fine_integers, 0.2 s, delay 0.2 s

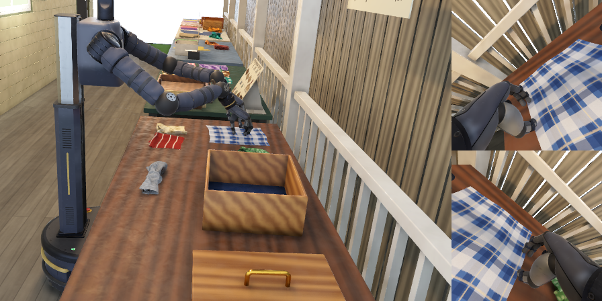R 665 -106 55, -1 0 -100, 100 -3 -1, 35, tips 15 22 124, 24 72 125, 6 72 125, -10 40 66, -22 39 60. L 672 132 56, -1 0 -100, -100 3 1, 36, tips 15 -21 124, 24 -72 125, 6 -72 125, -10 -40 66, -21 -39 59. Base. Camera 325 -2143 686, 13 93 -33, 99 -11 8
66462,-10554,5498,-22445,-21820,92,3507,1477,2184,12407,2394,7215,12527,611,7167,12530,-995,4045,6587,-2159,3892,5989,67232,13236,5563,21853,-22456,-58,3576,1504,-2137,12393,2377,-7215,12509,603,-7212,12497,-982,-4007,6613,-2103,-3924,5947,0,0,0

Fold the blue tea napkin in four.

66627,-10132,2301,-22438,-21861,49,3501,1490,2165,12409,2390,7222,12525,608,7174,12527,-996,4048,6590,-2122,3902,5946,67224,13641,2364,21896,-22455,-60,3572,1517,-2117,12396,2374,-7222,12507,599,-7219,12494,-991,-4018,6551,-2162,-3923,5901,-12,0,5
